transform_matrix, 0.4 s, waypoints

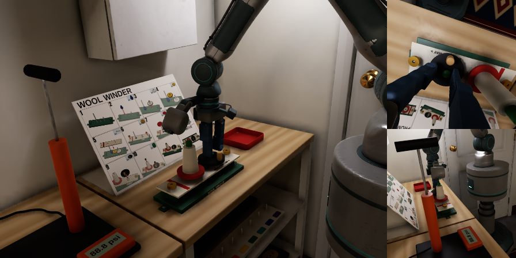R 466 228 91, 0 3 -100, -5 100 3, 32. Base. Camera -129 870 517, 66 -65 -37, -71 -70 -6
matrix: -0.999 -0.045 0.003 0.466 -0.045 0.998 0.033 0.228 -0.004 0.033 -0.999 0.091; gripper: 0.032
base: 0.000 0.000 0.000

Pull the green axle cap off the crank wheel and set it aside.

matrix: -0.999 -0.045 0.003 0.467 -0.045 0.998 0.034 0.227 -0.005 0.034 -0.999 0.079
